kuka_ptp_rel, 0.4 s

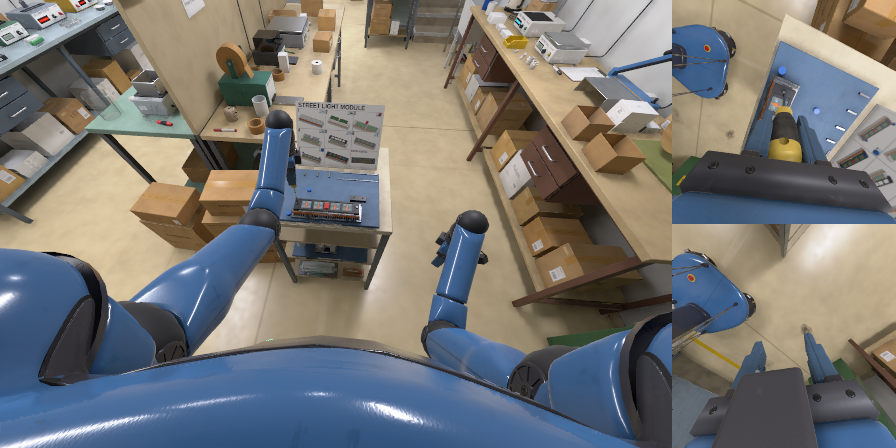R joints 17 9 101 0 -111 -73, 467 -337 98, 0 0 -100, 83 -56 0, 56. L joints 1 46 64 0 -110 -79, 678 228 226, 0 0 -100, 98 21 0, 33. Torso joints 833. Base. Camera 100 6 845, 53 5 -84, 9 -100 0

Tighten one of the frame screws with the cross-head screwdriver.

R: PTP_REL {A1 0.05, A2 0.01, A3 -0.04, A4 0.02, A5 0.02, A6 -0.04}
L: PTP_REL {A1 0.06, A2 0.49, A3 -0.94, A4 -0.03, A5 0.19, A6 50.63}
L: GRIP(0.8)
